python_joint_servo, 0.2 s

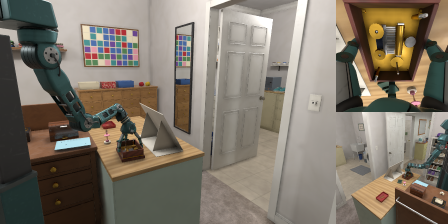R joints -1 21 78 -37 -85 -110, 525 -55 52, 0 0 -100, -35 94 0, 141, tips 0 -81 153, 68 39 153, -66 38 153. Torso joints 806. Base. Camera -423 -772 545, 88 41 -23, 43 -90 1
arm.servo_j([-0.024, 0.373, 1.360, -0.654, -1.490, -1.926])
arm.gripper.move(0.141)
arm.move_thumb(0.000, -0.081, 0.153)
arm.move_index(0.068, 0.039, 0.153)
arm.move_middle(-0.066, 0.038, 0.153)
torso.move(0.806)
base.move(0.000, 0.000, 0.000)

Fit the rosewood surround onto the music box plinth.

arm.servo_j([-0.028, 0.380, 1.350, -0.659, -1.491, -1.923])
arm.gripper.move(0.126)
arm.move_thumb(0.002, -0.069, 0.156)
arm.move_index(0.053, 0.023, 0.157)
arm.move_middle(-0.058, 0.037, 0.156)
